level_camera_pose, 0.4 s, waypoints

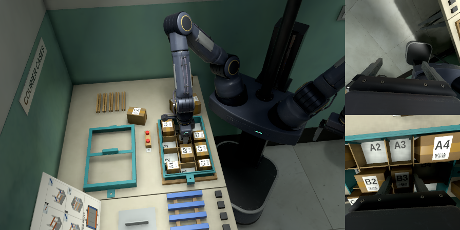R 49 1065 828, 1 100 0, -12 0 99, 58. L 564 825 609, 0 100 0, -84 0 55, 110. Base. Camera 1135, 0 74 67, 100 0 0
R512766457501600500488500599058 L641706402500600500416500555110 B500500500

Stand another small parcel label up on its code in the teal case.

R508753460503600500492501600058
